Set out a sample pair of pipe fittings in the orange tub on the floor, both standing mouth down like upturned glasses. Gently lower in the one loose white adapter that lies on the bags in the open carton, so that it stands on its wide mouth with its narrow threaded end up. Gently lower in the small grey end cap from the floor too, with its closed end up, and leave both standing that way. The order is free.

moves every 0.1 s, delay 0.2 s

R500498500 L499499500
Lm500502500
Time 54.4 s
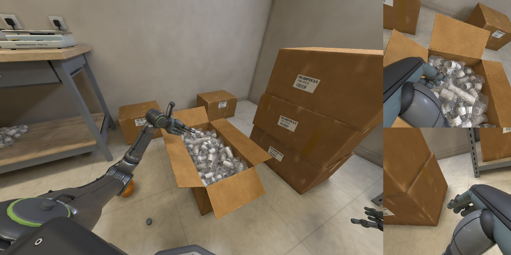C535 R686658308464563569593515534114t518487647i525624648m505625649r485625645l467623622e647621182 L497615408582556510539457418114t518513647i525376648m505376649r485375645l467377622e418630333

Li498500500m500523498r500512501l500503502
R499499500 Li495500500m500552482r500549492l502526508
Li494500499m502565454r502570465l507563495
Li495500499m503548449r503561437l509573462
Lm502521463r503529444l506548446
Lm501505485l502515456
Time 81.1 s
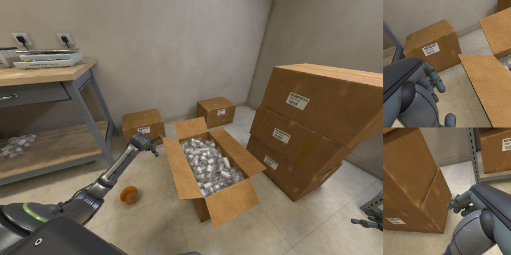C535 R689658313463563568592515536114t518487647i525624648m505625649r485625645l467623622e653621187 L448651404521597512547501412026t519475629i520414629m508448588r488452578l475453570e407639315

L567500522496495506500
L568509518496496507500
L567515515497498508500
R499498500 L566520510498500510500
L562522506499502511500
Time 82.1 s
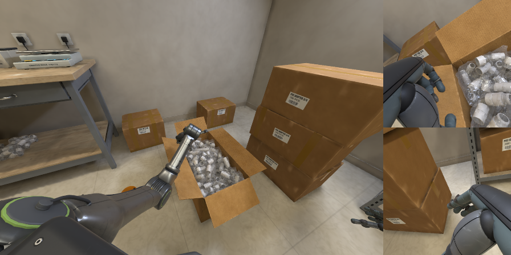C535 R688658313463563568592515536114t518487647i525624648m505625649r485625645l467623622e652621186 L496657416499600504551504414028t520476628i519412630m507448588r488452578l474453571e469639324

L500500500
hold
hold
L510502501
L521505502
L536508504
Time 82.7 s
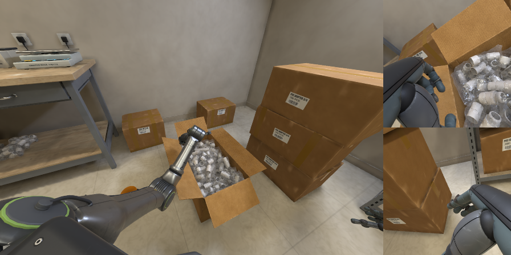C535 R688658313462563568592515536114t518487647i525624648m505625649r485625645l467623622e652621186 L498658416498600504551505414028t520476628i519412630m507448588r488452578l474453571e470639324

L546510506
L553511507500500500500
L554513507
L545518505
L532524503
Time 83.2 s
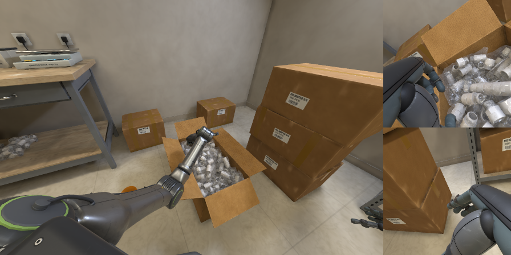C535 R688658313462563568592515536114t518487647i525624648m505625649r485625645l467623622e652621186 L514662419498600504551504414028t520476628i519412630m507448588r488452578l474453571e483632325

L517527501500500499500
L507526501
L502521500
L500517499
L499510499
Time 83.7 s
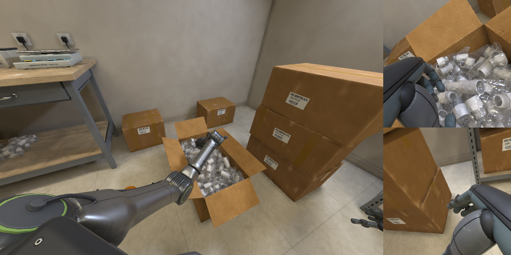C535 R688658313463563568592515536114t518487647i525624648m505625649r485625645l467623622e652621186 L524672420498600503551504414028t520476628i519412630m507448588r488452578l474453571e489629325

hold
L499501500
hold
hold
hold
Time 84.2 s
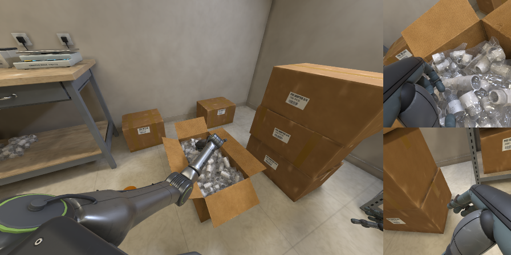C535 R688658313462563568592515536114t518487647i525624648m505625649r485625645l467623622e652621186 L524676420498600503551504414028t520476628i519412630m507448588r488452578l474453571e488630325

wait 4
L499501500
L499503500
L498505501
L499505501
L499505501501501500500
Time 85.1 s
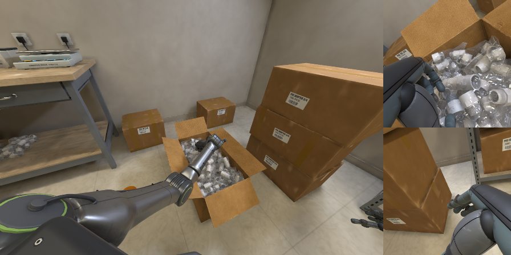C535 R688658313462563568592515536114t518487647i525624648m505625649r485625645l467623622e652621186 L524677420498600503551504414028t520476628i519412630m507448588r488452578l474453571e488630325

L499505501
hold
hold
hold
hold
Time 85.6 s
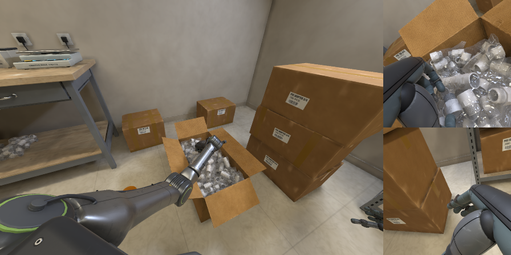C535 R688658313462563568592515536114t518487647i525624648m505625649r485625645l467623622e652621186 L524679421498600504550505414028t520476628i519412630m507448588r488452578l474453571e488630325

L500500501t500496500i500504500
L500500501499500501500t501493500i501507500
Lt501490500i501510500
L500499500t501491500i501505500
Lt500497500i500501500
Lt500501498i501504497m500500499r500500499
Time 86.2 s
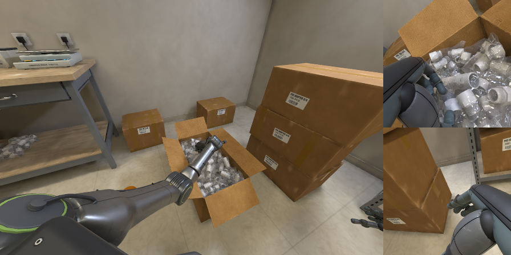C535 R688658313462563568592515536114t518487647i525624648m505625649r485625645l467623622e652621186 L524679421497600503550504414018t520470629i520418631m507448588r488452578l474453571e488630325

Lt500499497i501508496m500500496r500500496l501500497
Lt500496497i502509496
Li501507498m500500496r500500496l501499497
Lt500493497i502509497m500500496r500500497l501499497
L500496500i501509497r500500497l501499497
